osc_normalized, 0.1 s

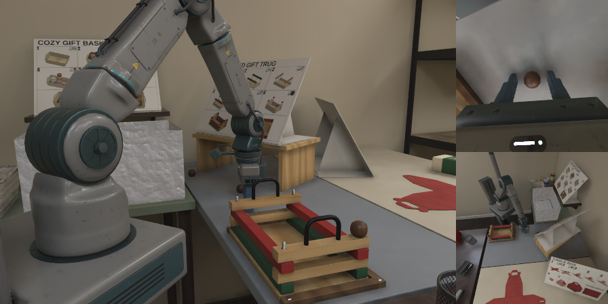R 525 -79 14, 0 -1 -100, 85 53 -1, 52. Base. Camera -311 -479 350, 86 47 -20, 48 -88 -2

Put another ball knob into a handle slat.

[-0.001, 0.001, -0.003, 0.000, 0.000, 0.000, 0.78, 0.000, 0.000, 0.000]
